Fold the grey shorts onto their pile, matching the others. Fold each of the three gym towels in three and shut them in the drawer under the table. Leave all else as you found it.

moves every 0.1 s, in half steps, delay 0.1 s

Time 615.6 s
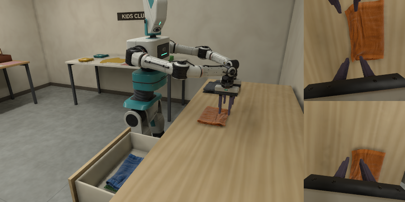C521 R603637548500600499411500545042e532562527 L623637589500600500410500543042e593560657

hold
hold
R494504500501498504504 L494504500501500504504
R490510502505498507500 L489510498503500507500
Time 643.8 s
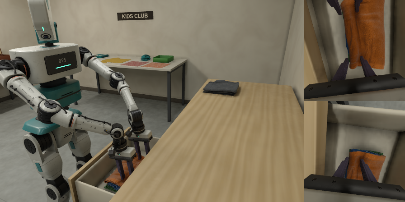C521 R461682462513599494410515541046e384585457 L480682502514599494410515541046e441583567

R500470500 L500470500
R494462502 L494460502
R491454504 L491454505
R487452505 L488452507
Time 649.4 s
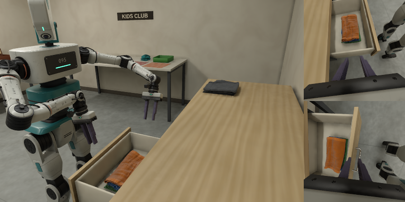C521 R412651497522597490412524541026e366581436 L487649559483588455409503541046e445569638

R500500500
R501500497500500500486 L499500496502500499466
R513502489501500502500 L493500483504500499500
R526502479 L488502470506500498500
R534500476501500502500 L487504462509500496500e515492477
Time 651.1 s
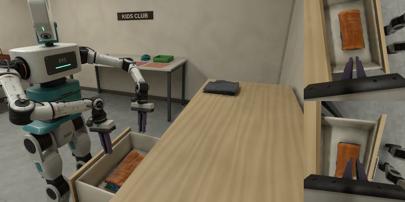C521 R439655476513599494410514542012e371576437 L476655526496598481409504542012e455570606

R537524473504500505500 L487528451514500492500
R535536474502500506500 L487536451513500490500
R533542474501500504500 L488542453513498490500
R528546478501500504500 L489546459512498493500
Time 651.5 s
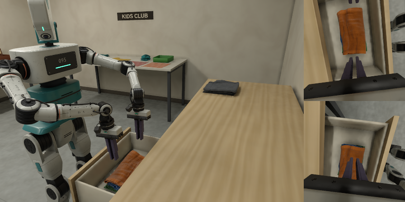C521 R446661470508600496410509542012e375578441 L473662515502600491410506542012e453573589

R522546481501500504500 L491544465509500495500
R516544487 L495542476505500496500
R509540495500500500500 L496540484503500497500
R504538499 L497536493
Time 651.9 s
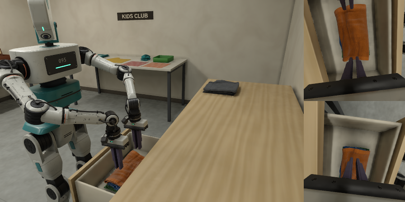C521 R451671467506600497410507542012e378582447 L471671509505600497409506542012e448578577

R502534499 L498534494
R500530500 L499530496
R500528500 L497530499
R500526500e504506511 L497528499
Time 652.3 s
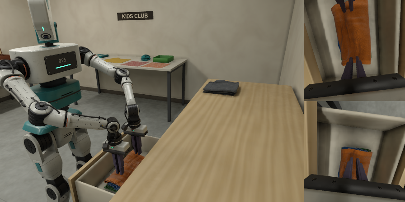C521 R451678467506600497410507542012e379585451 L471678508506600498409506542012e446581574

R497524499e503504507 L498524501
R500514500 L498514501
hold
hold
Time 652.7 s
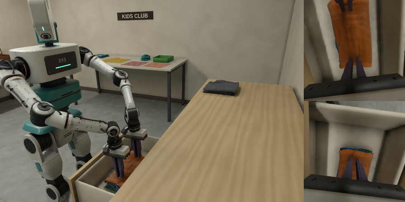C521 R451683467506600497410507542012e380586452 L470683508506600498410506542012e444583574

hold
R502506499 L502504499499502498500
R502512499 L502512499
R500516500 L498516501
R498516501 L498516501
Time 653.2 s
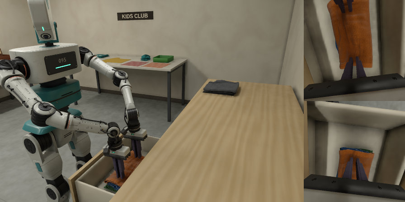C521 R451684467506600497410507542012e380587453 L470684508507600497410507543012e444584573

R498516501 L498516501
R496516501 L496516501
R496512501 L497512503
R494510502 L495510504
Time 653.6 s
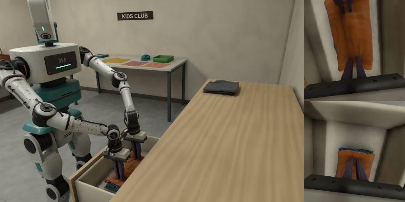C521 R450688467506600497410507542012e380588455 L470688508507600497410507543012e442586572

R491508505 L491508504
R487506505 L487506505
R485504506 L486504508
R485504506 L486504508
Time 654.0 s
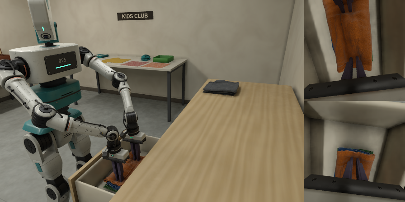C521 R449689468506600497410507542012e378589453 L468689509507600497410507543012e443586574

R485504506 L487504505
R488504507 L487504505
R490504506 L487504505
R489504504500500500500 L490504506
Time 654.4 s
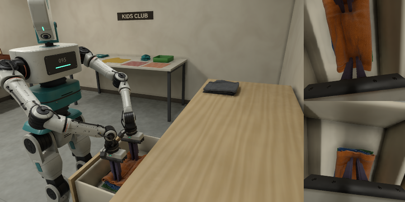C521 R446689469506600497410507542012e377590452 L465689510507600497410507543012e443586576

R489504504 L491502505
R491504504 L491502505
R493502503 L493502503
R493502503 L493502503
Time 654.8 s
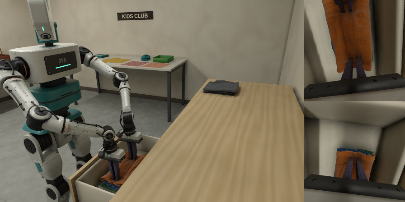C521 R444690470507600497410508542012e375590450 L463689511507600497410508543012e444586577

hold
hold
hold
hold
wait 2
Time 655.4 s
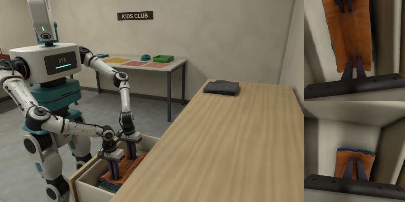C521 R443690470507600497410507542012e375590450 L462690511507600497410507543012e444586578

R500490500500500500516 L500490500500500500540
R500478500 L502478499498500501540
R500470500501500502500 L502470499498500501540
R500466500 L502466499500500500540
